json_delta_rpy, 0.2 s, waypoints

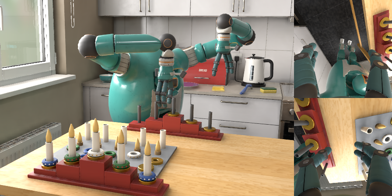R 417 -251 165, 0 1 -100, 47 -88 -1, 58, tips 0 -38 146, 12 36 146, -12 36 146. L 350 155 251, 1 0 -100, 19 -98 1, 126, tips 0 75 145, 12 -74 147, -12 -74 147. Base. Camera 1485 -1167 467, -78 60 -20, 61 79 1

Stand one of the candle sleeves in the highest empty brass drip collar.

{"right": {"position": {"x": -35.5, "y": -103.7, "z": -14.8}, "rotation": {"roll": -0.2, "pitch": 1.3, "yaw": 0.1}, "thumb": {"thumb_x": 0.0, "thumb_y": -0.3, "thumb_z": 0.0}, "index": {"index_x": 0.0, "index_y": -0.5, "index_z": 0.1}}, "left": {"position": {"x": 0.2, "y": -0.2, "z": 0.0}, "rotation": {"roll": -0.1, "pitch": -0.1, "yaw": -0.8}}, "base": {"forward": 0.5, "left": -0.2, "turn_left": 0.0}}
